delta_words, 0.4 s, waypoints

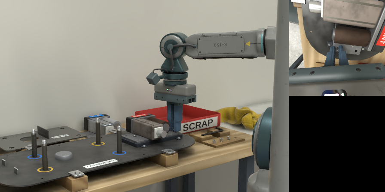R 83 328 1264, 0 100 -1, -76 1 64, 9. Camera 1192, 0 19 98, 100 0 0

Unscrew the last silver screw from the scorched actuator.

R down 1 away 2 ccw 56 close 9
